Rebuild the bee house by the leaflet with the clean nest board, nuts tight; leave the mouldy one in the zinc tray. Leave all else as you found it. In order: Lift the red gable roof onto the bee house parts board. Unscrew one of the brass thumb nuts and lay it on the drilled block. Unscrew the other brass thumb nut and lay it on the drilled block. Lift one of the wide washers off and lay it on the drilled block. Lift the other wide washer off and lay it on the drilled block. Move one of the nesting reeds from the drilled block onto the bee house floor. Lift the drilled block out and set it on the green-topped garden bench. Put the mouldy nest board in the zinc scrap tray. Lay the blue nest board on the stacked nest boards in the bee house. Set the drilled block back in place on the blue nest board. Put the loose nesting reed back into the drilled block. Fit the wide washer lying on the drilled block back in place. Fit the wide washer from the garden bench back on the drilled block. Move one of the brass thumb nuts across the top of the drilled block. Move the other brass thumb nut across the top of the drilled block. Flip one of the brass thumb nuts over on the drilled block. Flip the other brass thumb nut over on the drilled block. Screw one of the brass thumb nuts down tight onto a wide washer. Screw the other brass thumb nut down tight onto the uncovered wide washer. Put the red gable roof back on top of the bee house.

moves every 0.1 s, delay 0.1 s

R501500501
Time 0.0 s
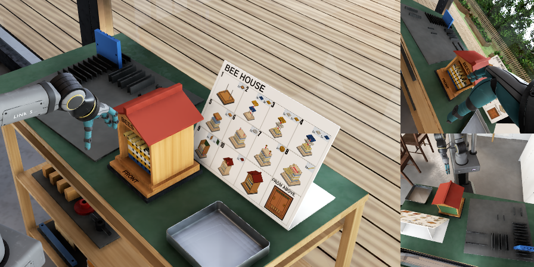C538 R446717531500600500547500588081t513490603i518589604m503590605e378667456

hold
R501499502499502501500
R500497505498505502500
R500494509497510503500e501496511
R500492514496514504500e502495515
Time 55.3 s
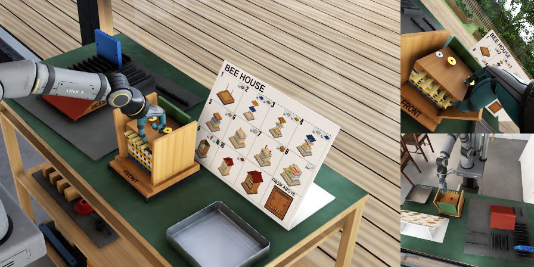C538 R476738558500600500577500564028t513511604i514565606m505537562e393666505

R518500495i499502500
R517500504i499504500
R514500511
R507500516
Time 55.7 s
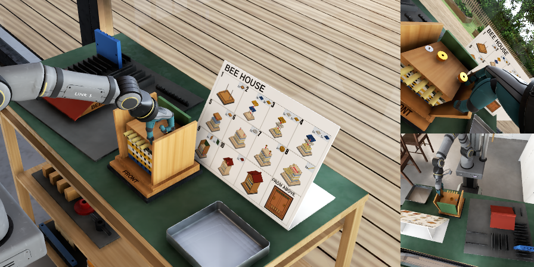C538 R482738557500600500577500564028t513511604i513567605m505537562e397667505

R500499518
R491499517
R485499513
R481500506i502497500
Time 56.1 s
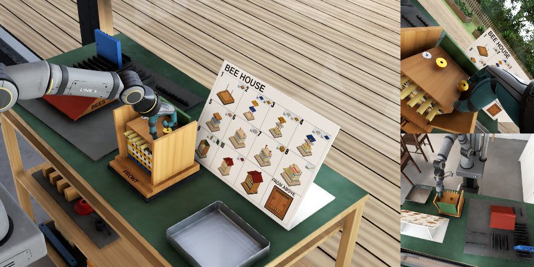C538 R482738562500600500577500564030t513511604i511572605m505537562e399668507

R481500497i502494500
R485500488i502492500
R491499482i501490500
R501499479i500491500
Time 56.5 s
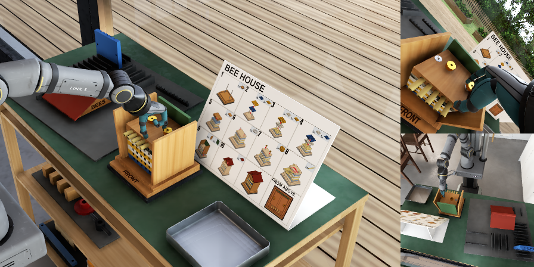C538 R476738562500600500576500565030t513511604i514571605m505537562e394666506

R509499480i499493500
R516500487i499499500
R518500495i499503500
R517500504i499504500
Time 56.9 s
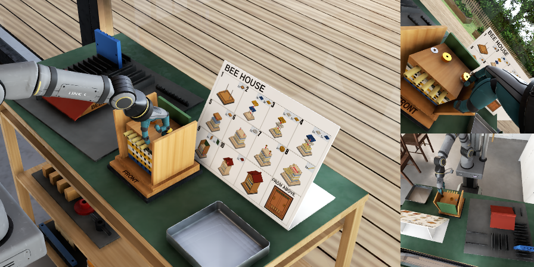C538 R479737556500600500577500564027t513511604i514564605m505537562e394666505

R514500511
R507500516
R500500518
R491500516i500501500
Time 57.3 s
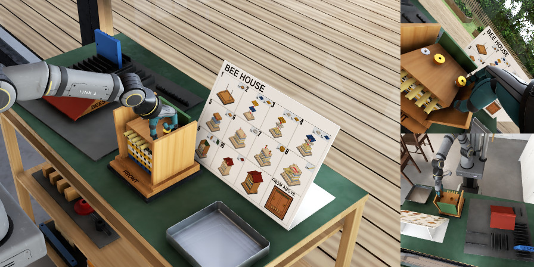C538 R484737560500600500577500564028t513511604i512567605m505537562e399668506

R485499514
R481500506
R481500497i502494500
R485500488i502492500
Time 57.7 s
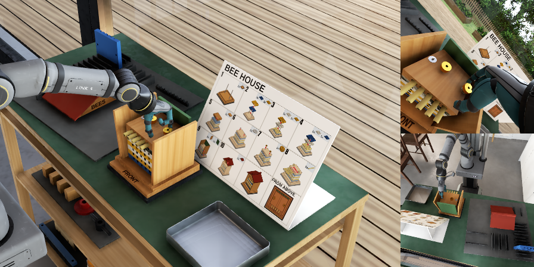C538 R479737564500600500577500564032t513511604i512574605m505537562e397667507

R491500481i501491500
R501499479i500490500
R509499480
R516500487i498498500
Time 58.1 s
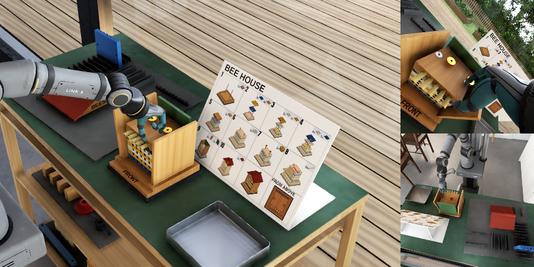C538 R477737558500600500576500564027t513511604i514565605m505537562e393665505

R518500495i499502500
R517500504i499504500
R514500511
R507500516
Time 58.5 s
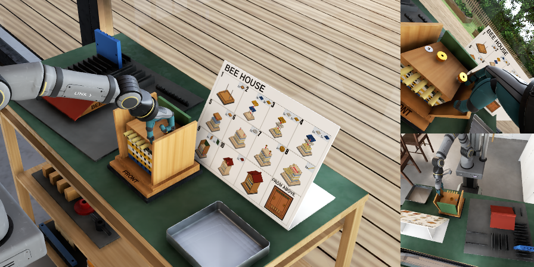C538 R482737557500600500577500564028t513511604i513566605m505537562e397667505

R501500517
R498500514
hold
hold
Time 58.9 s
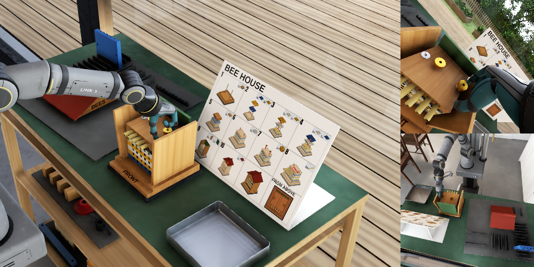C538 R483737562500600500577500564029t513511604i512569605m505537562e399668507

hold
Ri502498500
R498499501i502497500
R492499503
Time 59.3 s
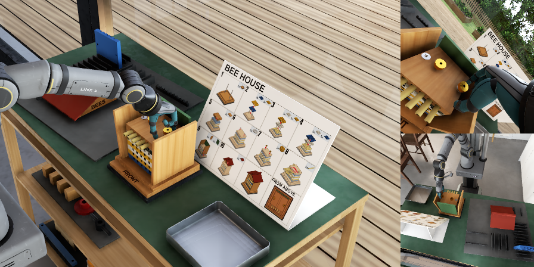C538 R483737562500600500577500564029t513511604i512569605m505537562e399668508

R486500505
R481500502i501495501
R481500496
R485499488i501491500
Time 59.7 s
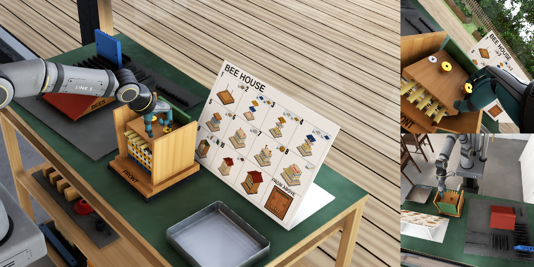C538 R479737564500600500577500564031t513511604i513573605m505537562e397667507

R492500482i500490500
R501500480i499492499
R509500481
R515500488i499501500
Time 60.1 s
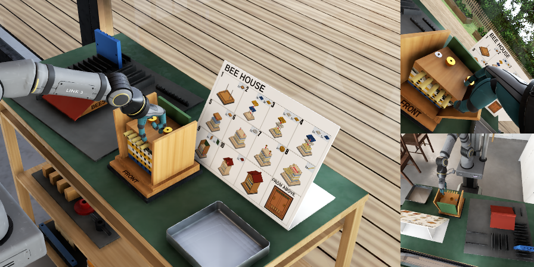C538 R477737558500600500577500564026t513511604i514563605m505537562e393665506

R518500495i499504500
R517500504i499505500
R514500510
R507499516
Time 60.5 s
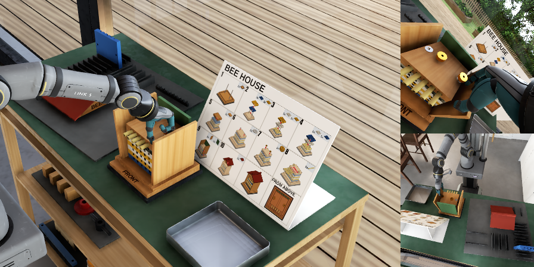C538 R482737557500600500577500564028t513511604i513567605m505537562e396667505

R500499518
R492499516
R485500513
R481500505i502497500
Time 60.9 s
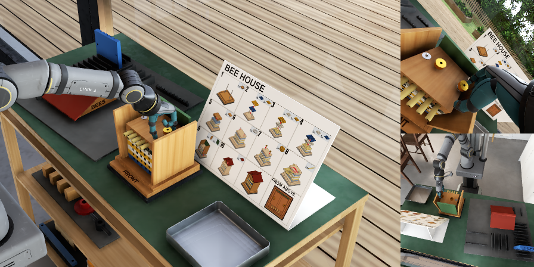C538 R483737562500600500577500564030t513511604i511571605m505537562e399668507

R481500497
R485500488i502492500
R491500482i501490500
R501500479i500490500
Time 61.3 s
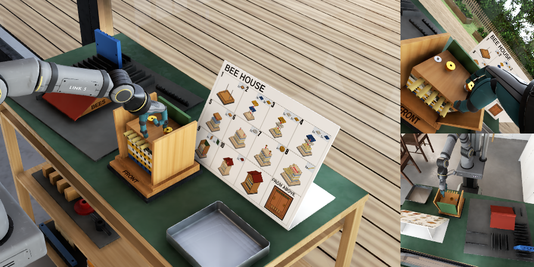C538 R476737562500600500576500565031t513511604i514572605m505537562e394666507

R510499480i499492500
R516500487i499498500
R518500495i499503500
R517500504
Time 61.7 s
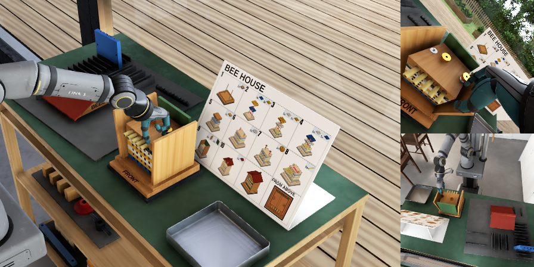C538 R479737556500600500577500564026t513511604i514563605m505537562e394666505

R514500510i499504500
R507500516
R501500518
R498500514
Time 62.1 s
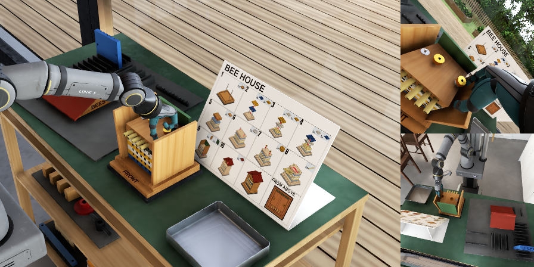C538 R484737560500600500577500564028t513511604i512568605m505537562e398668507

hold
hold
hold
R500500502t500503500i501499500
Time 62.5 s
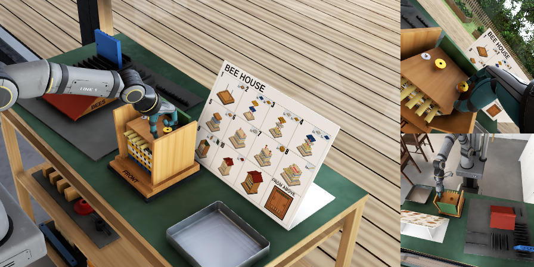C538 R483737562500600500577500564029t513511604i512569605m505537562e399668508

R502500504t500505500
R504501505
R506501504t500504500
R506502504t500503500
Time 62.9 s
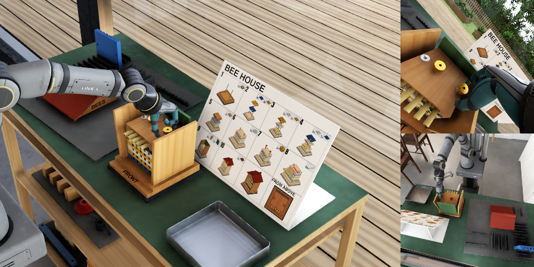C538 R484737564500600500577500564025t513515604i513569605m505537562e400668508

R505502504500502500500i500496500
R503501503500515500500t500500501i500498500
R501501501499531500500t500501500i500495500
R500500501499545500500i500495500
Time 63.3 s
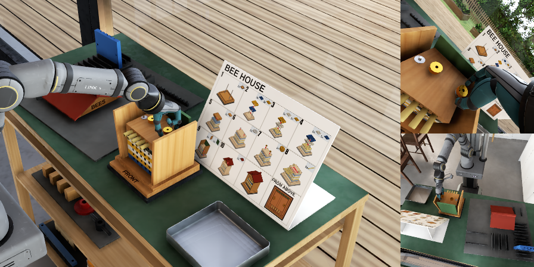C538 R486738565499600500582501557022t513517605i513566605m505537562e401669510

R501499501500553499500
R502498500500555499500i500499500e495507528
R502498499499554498500t500505499i500496499m500500499
R501498499499539498500t500502500i500497500m500499500
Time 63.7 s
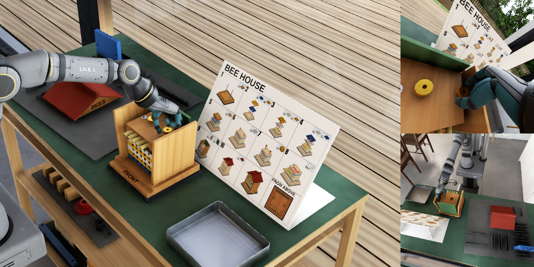C538 R486738565499600500600501499019t513518604i513562605m505537562e397670519

R500499500499521499500t500503500i500496500m500500501
Rt500498501i500497501m500500501
R501501499500500500500i500496500
R501501500500486500500i500496500
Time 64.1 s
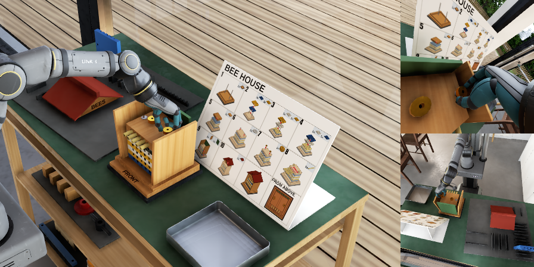C538 R486738565500600500596500473015t513520604i513558605m505536563e398672524

R501500500500470500500t500503499
R500500499500455501500t501508499i501494499m500500498
R500500499500447501500t501513497i501491497m500500497
R500500499501444500500i501491497
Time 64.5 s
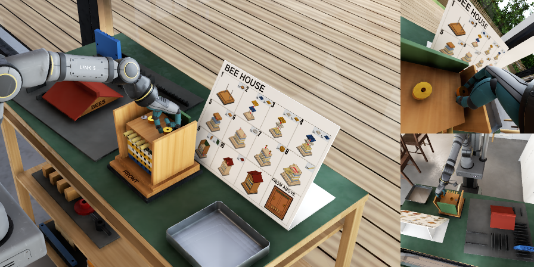C538 R486738565499600499600501509011t513522604i513555605m505536562e397670520

R501499499501443500500i501490497m500500497
R501499499501442500500t499508498m500500497
R501498500501438500500
R501498500502434500500i502489497m500500497
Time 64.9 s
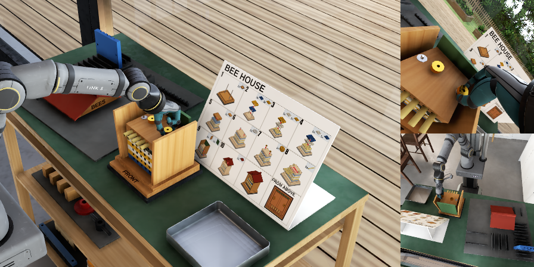C538 R486738565500600498571502570009t514524604i513555605m505537558e402670509

R500498500502432501500
R500498499502436501500t499506499i501492498
R500499499502455501500t500502500i500497500m500500501
R500499498501480501500t501500500i500501500
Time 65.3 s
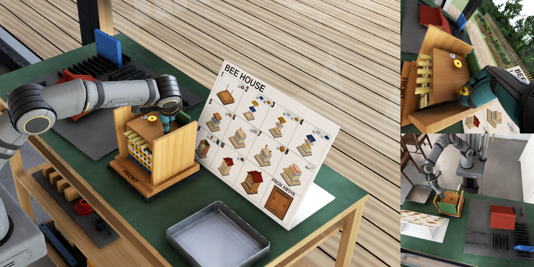C538 R486738565500600499500501600010t514524604i513555605m505537556e418679503

R500499499500510500500t500499500i500501500
R500499500500533500500t500498500i500501500
R499499500500551500500t500497500i500501500
R499500499500561500500
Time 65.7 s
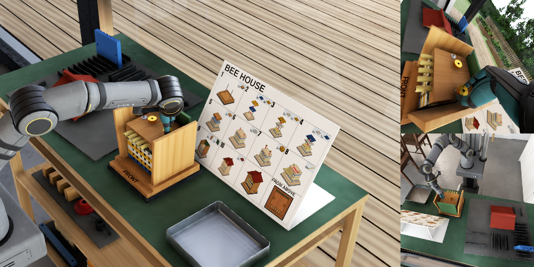C538 R486738565500600499513501599012t514523604i512558605m505537557e419680503

R500500499500563500500
R500500499500561499500i500501499
R500499500500559499500
R500499501500558499500t499499500i500501500m500500502
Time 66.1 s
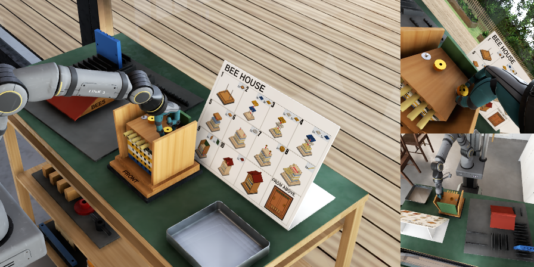C538 R486738564499600499577501564014t514521604i512559605m505537557e404670508

R501498501500559499500m500500503
R501498501499561499500m500500503
R502498500498557498500t499503500i500497500m500500504
R501499500498539498500t499504500i500495500
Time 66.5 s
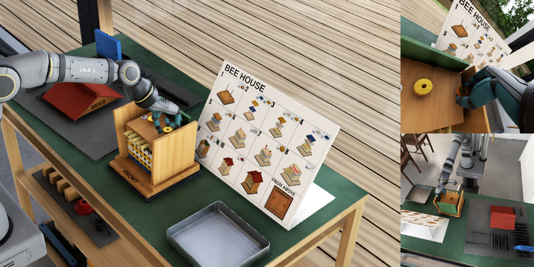C538 R485738565498600501600502498016t513520604i512560605m505536560e397670519

R501499500
Rt501500500i500499500
R501500500499495500500t501504499i501497499m500500499
R501500500500480500500t501506499i501495499m500500497
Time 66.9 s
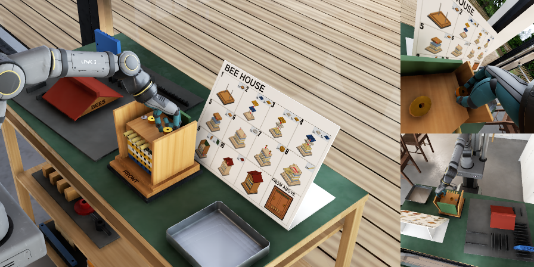C538 R486738565500600500596500474013t512521604i513556605m505536562e397672525

R501500500500464501500t501504499i501497499
R500500499500451501500t501505499i500497499m500500497
R500500499500445501500t500506499i500496499m500500497
R501500499501443500500t499507499i501494499
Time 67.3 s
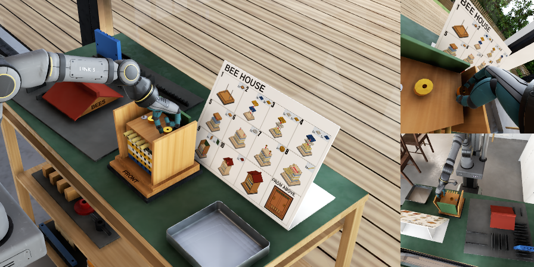C538 R485738565499600499599501517010t514523604i513556605m506536559e397670519

R501499499501443500500i501492498m500500497
R501499499501441500500t499507498i502491498
R501499500501436500500t499508497i502490497m500500497
R501499500502433501500t499507498e549529476
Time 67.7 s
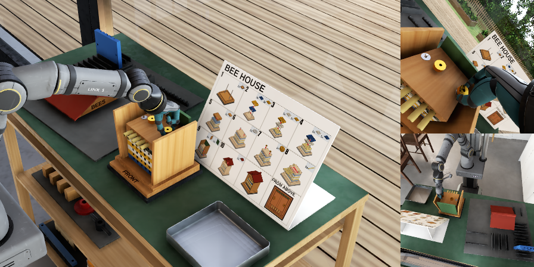C538 R486738565500600498565502576009t514525604i513556605m506537556e403670509

R501498500502431501500i501489497
R501498499502442501500t499508498m500501498
R500498499502464501500i501490498
R500497499
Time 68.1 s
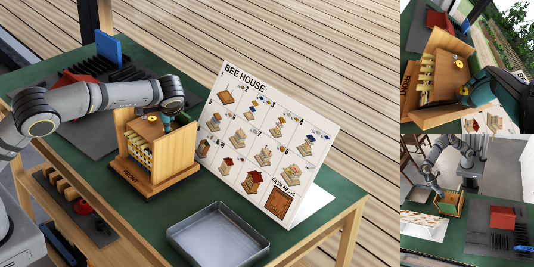C538 R486738565500600499495501600009t513524604i513555605m506537553e420681503

hold
R500496499500499500500
hold
hold
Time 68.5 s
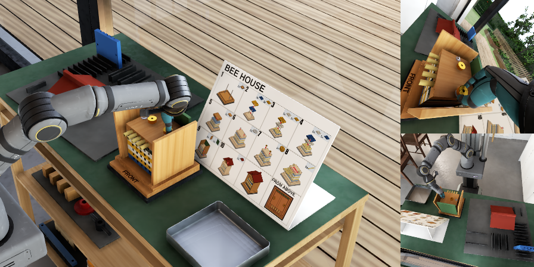C538 R486738565500600500488500599010t513525604i513556605m506538553e423685504

hold
R500498499t500504499i501494498
R500499499500504500500t500501500i500499500
R500499499500517500500t500499500i500501500
R500499500500534500500t500498500i500501500
R499500500500551500500t500498500i500502500
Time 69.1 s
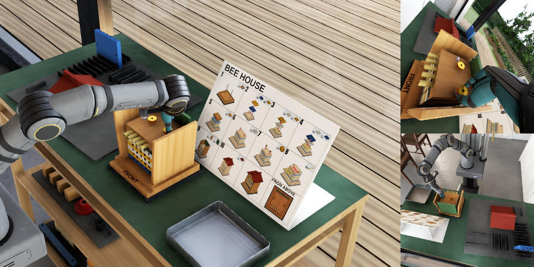C538 R486737565500600500494500600011t513524604i513557606m506538553e422683503

R499501499500561500500t500497500i500503500
R499501499499563500500t500497500
R500500499499561499500
R500500500499558499500m500499504
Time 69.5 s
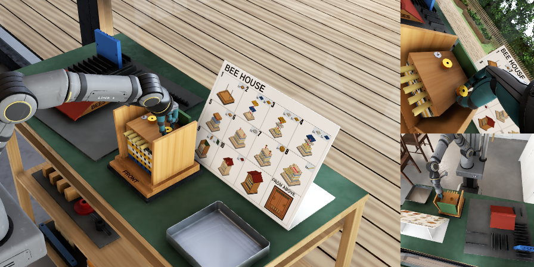C538 R486738565499600499557501582015t513521604i513560606m506538553e407672506

R500500501500557499500t500499500m500498506
R500500501500558499500t500499500m500499507
R501499501499561499500m500500505
R502498500499558498500t500503500i500495499m500501504
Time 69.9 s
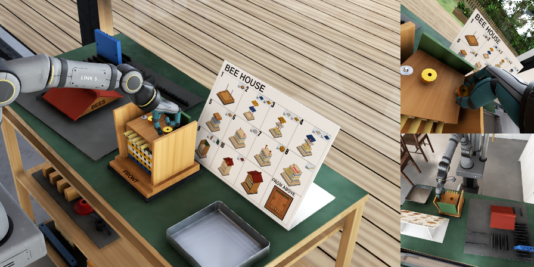C538 R485738565498600500596502526016t513520604i513561606m506536558e398669515

R502499500498540498500t500504500i500493499
Ri500494500
Rt501500500i500499500
R500500500499495500500t501504499i500497499
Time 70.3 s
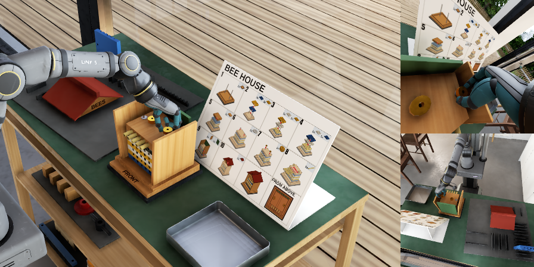C538 R486738565500600500597500474013t512521604i513556605m506537562e398672524

R500500500500479500500t501509498i501493498m500500497
R500500500500463500500i501493498
R500500499500451501500i501493498
R500500499500446501500i501492498m500500497
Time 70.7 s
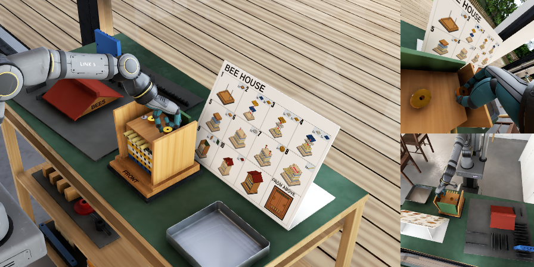C538 R486738565500600500600500494011t513523604i513555605m506537560e397671521

R501500499501443500500t499508498i501491497
R501500499501442500500i502490497m500500497
R501500499501441500500m500500497
R501499500501437501500
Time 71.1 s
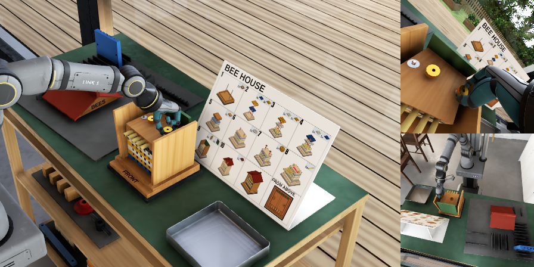C538 R486738565500600499582501557009t514524604i513555605m506537557e401669511

R500499500502433501500m500500498
R500499500502432501500
R500499499502442501500
R501499499501464501500m500501499
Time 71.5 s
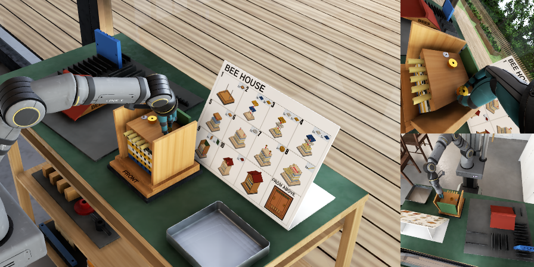C538 R486738565500600499519501598010t513524604i513555605m506537554e415677504

R500498499
R500497499
hold
R500498499
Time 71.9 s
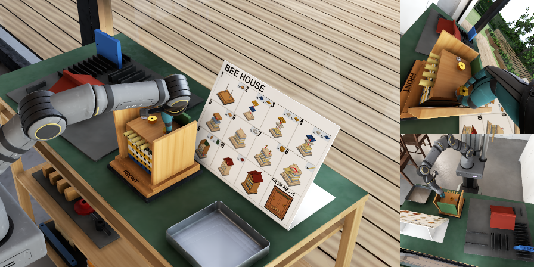C538 R486737565500600499487501599010t512524604i513555605m506538553e423684505

Rt501505499i501493499
Rt501502500i500496500
Rm500499501
Ri500496499m500499502
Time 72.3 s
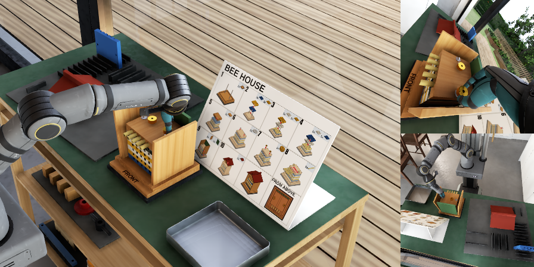C538 R486737565500600499488501599011t513523604i514555605m506538553e423684504

R500499500500503500500t500505499i500495498
R500497501500510500500
R499495502500517500500
R498495503500522500500
